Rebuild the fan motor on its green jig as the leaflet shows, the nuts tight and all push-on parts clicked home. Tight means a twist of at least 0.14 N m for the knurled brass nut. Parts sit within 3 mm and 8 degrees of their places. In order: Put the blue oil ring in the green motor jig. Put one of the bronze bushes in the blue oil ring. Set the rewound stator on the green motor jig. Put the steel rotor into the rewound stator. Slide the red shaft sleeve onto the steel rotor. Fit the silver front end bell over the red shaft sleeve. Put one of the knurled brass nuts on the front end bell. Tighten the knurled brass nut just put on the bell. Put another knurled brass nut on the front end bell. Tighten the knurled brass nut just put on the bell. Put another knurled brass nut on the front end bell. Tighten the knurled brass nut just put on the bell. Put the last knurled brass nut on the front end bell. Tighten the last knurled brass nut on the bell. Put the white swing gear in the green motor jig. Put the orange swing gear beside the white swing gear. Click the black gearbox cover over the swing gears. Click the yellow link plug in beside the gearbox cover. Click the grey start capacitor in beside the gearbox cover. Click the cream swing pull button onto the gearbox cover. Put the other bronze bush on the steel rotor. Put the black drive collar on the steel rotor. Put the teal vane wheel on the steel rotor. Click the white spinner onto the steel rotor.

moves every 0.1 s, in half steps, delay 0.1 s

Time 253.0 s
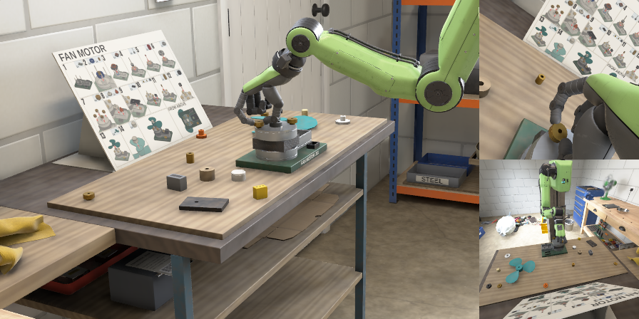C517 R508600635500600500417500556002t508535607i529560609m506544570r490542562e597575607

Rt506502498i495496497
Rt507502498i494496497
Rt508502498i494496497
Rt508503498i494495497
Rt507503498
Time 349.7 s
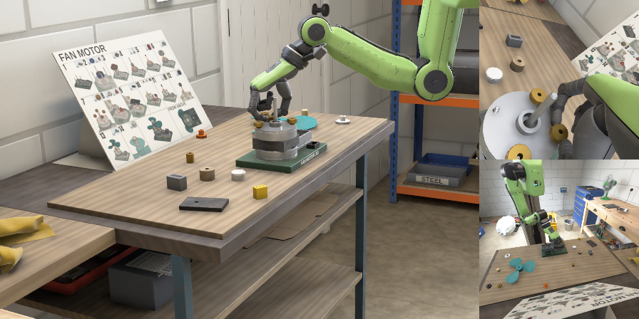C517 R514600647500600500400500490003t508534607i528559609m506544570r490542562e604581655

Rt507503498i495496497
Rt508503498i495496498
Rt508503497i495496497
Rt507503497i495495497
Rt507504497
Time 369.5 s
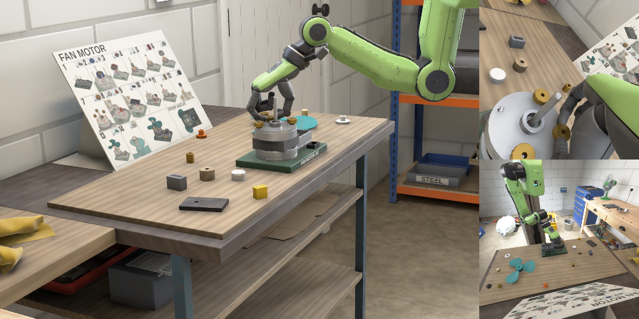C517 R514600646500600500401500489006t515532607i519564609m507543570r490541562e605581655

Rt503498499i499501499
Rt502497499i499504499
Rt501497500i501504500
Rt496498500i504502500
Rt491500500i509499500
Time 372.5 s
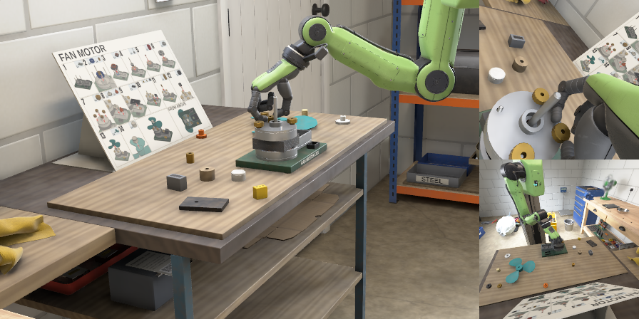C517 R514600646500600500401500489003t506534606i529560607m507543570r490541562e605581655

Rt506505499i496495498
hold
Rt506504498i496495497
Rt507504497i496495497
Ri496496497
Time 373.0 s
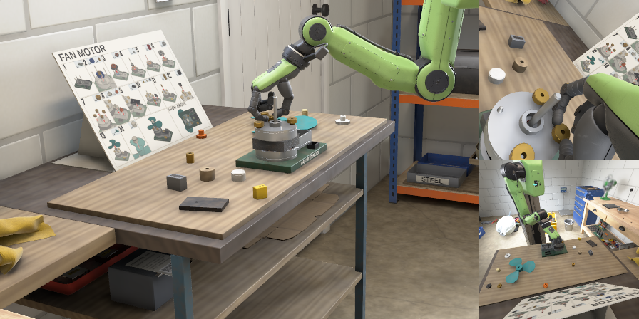C517 R514600646500600500401500489002t507534607i527560608m507543570r490541562e605581655

Rt508504497i495495497
Rt509504497i496495497
hold
hold
Rt506502498i498496497
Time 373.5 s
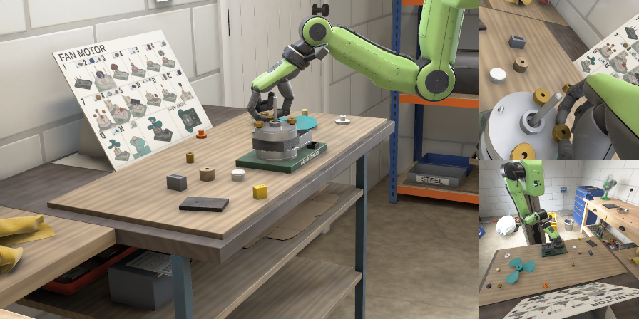C517 R514600646500600500401500489005t508533606i523563609m507543570r490541562e605581654

Rt505498499i500501499
Rt502496499i500504499
Rt502496500
Rt502497500i498503500
Rt504499500i497502500
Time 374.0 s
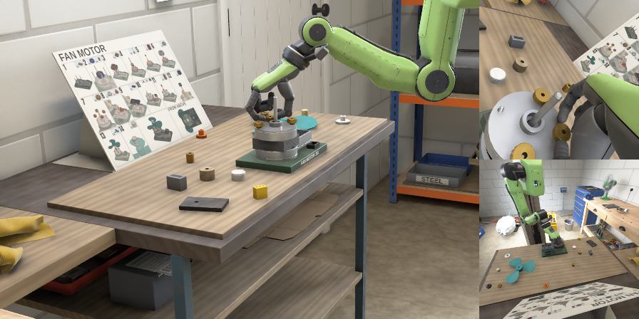C517 R514600646500600500401500489012t513529606i522567608m507543570r490541562e605581655

Rt504499500i496501500
Rt499500500i501500500
Rt500499501i499500500m500500503r500499502
Rt501498501i498500500m500500504r500499504
hold
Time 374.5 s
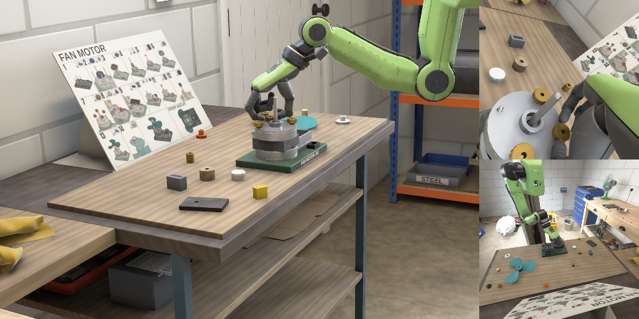C517 R514600646500600500401500489013t515527606i519568608m507543572r490541563e605581655

Rt502500500i499499500
R500498500
R500498500500498500500t500501500
hold
hold
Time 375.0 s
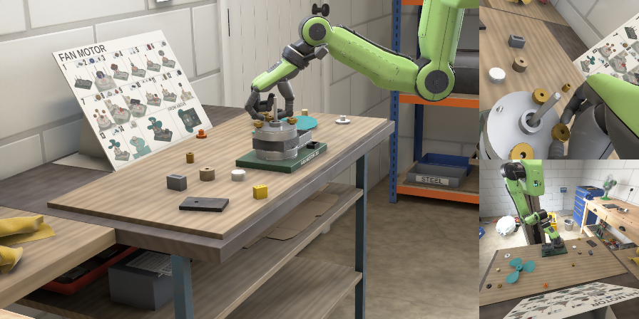C517 R514600646500600500401500489013t517527607i517567608m507543574r490540566e605581655

R500500500500500500500t500504500i500496500
Ri500495500
Rt500504500i500495500
Ri500500499
Rt500499499i500498499
Rt501502498i501495498m500500498r500500498
Rt500503497i501493497m500500497r500500497
Rm500500497
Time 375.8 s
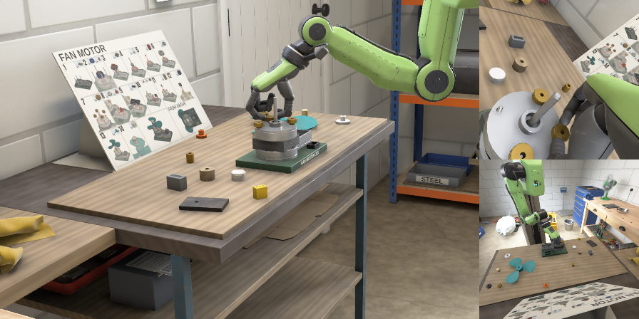C517 R514600646500600500401500489008t518530606i518563608m507543573r490540565e605581655

Rt500505499i501494498m500500497r500500497
Rm500500497r500500497
Rm500500497
Rm500500497r500500497
Ri501493497m500500497
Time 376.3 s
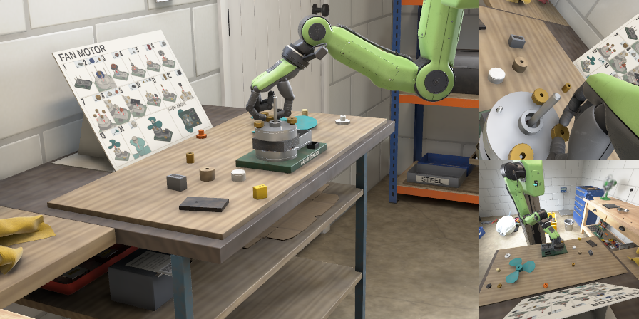C517 R514600646500600500401500489007t517531606i518563608m507543568r490540561e604581655

Rm500500497r500501497
hold
Rm500501498r500501498
hold
hold
Rm500501499r500501499
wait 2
Rt500503499i500498499m500499502r500499501
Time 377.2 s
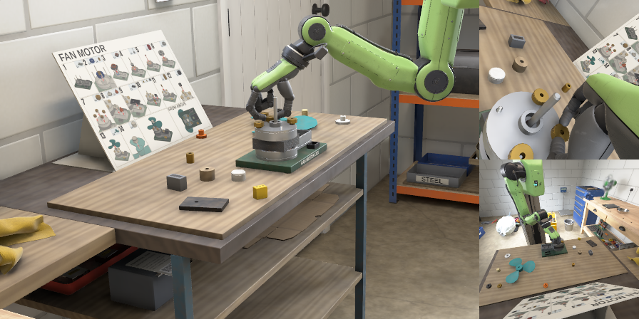C517 R514600646500600500401500489008t517531606i518563608m507545563r490543556e604581655

Rt500498500i500504500m500499503r500499503
Rt499497500i501505500
Rt495498500i505503500m500500503r500499503
Rt490500500i509499500
Rt488502500i511496500m500500502r500500502
Rt492503500i508495500
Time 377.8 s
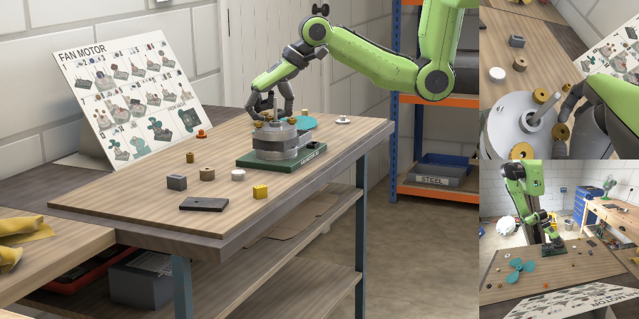C517 R514600646500600500401500489011t510529606i525566608m507544567r490541560e605581655

Rt498505499i502494499m500500501
Rt504508499i497492498m500500501r500500501
Rt506509498i495491497m500500501
Rt506506499i496494498m500500501
Ri496495498
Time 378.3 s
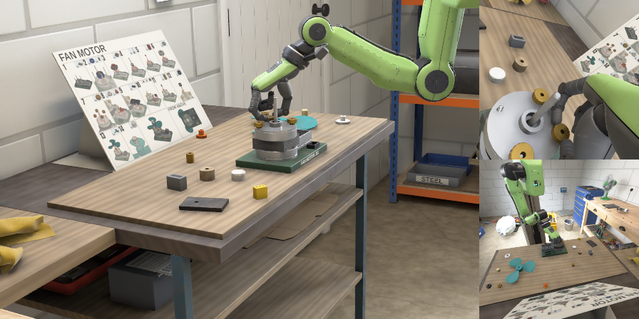C517 R514600646500600500401500489002t507535606i529559608m507544569r490541562e605581655

Rt507504498i495495497m500500501r500500501
R498502500i494495497
Rt508504497i494496497
Rt509505497i494495497
Rt510505497
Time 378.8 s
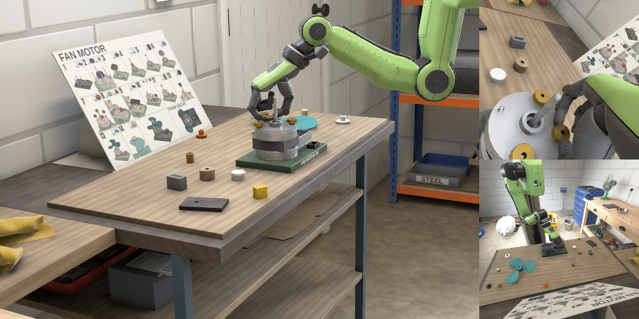C517 R514600646500600500401500488004t508534607i524562609m507544570r490541562e605581655

Rt511505497i497493496
hold
Rt509498499i499501499
Rt508497500i499504500
Rt505497500i499505500
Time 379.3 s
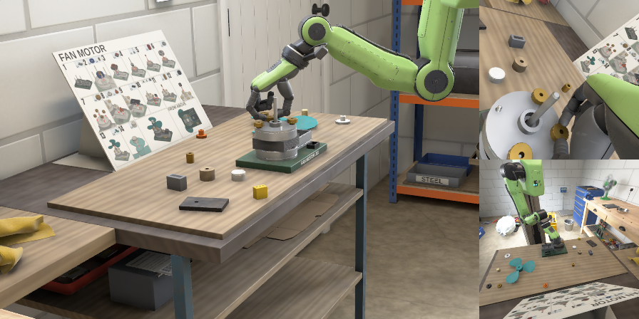C517 R514600646500600500401500488007t514531607i518563608m507544570r490541562e604581655

Rt498498500i502503500
Rt491500500i507500500
Rt487502500i512497500
Rt488503500i511495500
Rt494504499i505494499
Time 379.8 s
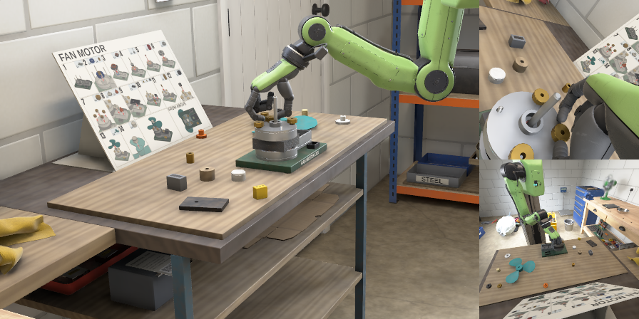C517 R514600646500600500401500489011t511529607i525567609m507544570r490541562e604581655

Rt501507499i498493498
Rt506509498i495491497
Rt506507499i495493498
Rt506505498
Rt506505498i496495498
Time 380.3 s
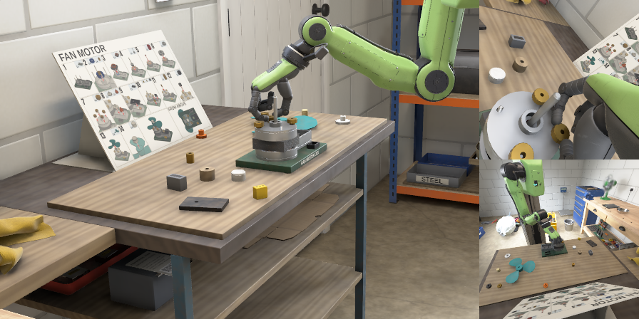C517 R514600646500600500401500489002t507535607i528559608m507544570r490541562e605581655

Rt507505497i495495497
Rt508505497i495496497
Rt510505497i495495497
Rt510505497i495495497
Rt511505497
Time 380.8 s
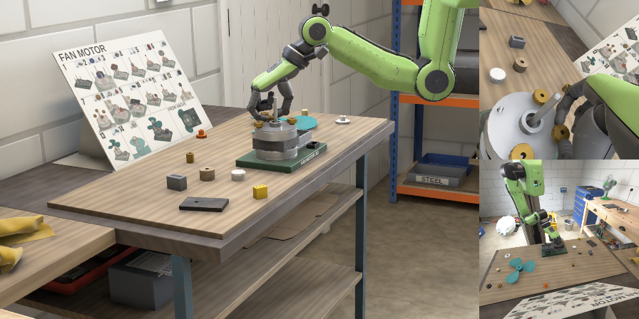C517 R514600646500600500401500488005t509533607i522563609m507544570r490541562e605581654

hold
Rt506506497
Rt503503498i499496498
Rt503499499i499502499
R500500502t503497499i499505499
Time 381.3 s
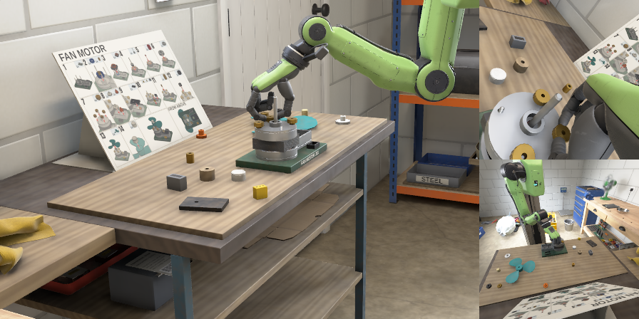C517 R514600646500600500401500488008t517531607i518563609m507544570r490541562e605581654

Rt502497500
Rt500498500
hold
Rt499500500
hold
Rt499498500m500499503r500499502
Rt499498500m500499504r500499504
Rt499499500i500499500
